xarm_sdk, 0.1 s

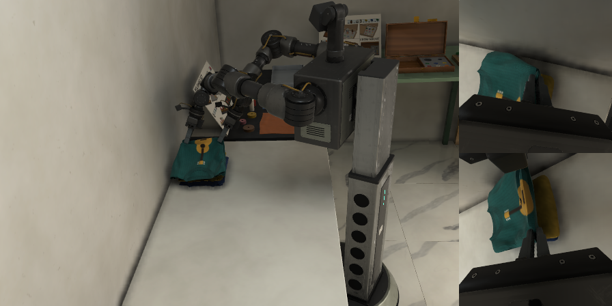R 550 75 123, 33 46 -82, 45 -84 -30, 7. L 686 150 124, 21 43 -88, 45 -84 -30, 5. Base. Camera -549 1551 1112, 50 -70 -50, -84 -54 -8
right.set_servo_cartesian([550.3, 74.9, 123.4, -160.2, -29.2, 18.1])
right.set_gripper_position(52)
left.set_servo_cartesian([686.2, 149.5, 123.5, -161.2, -21.9, 21.1])
left.set_gripper_position(38)
base.move(0.0, 0.0, 0.0)

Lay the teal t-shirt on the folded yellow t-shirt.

right.set_servo_cartesian([555.7, 67.2, 108.7, -161.6, -30.1, 18.9])
right.set_gripper_position(50)
left.set_servo_cartesian([691.2, 141.2, 109.0, -162.8, -22.5, 21.7])
left.set_gripper_position(0)
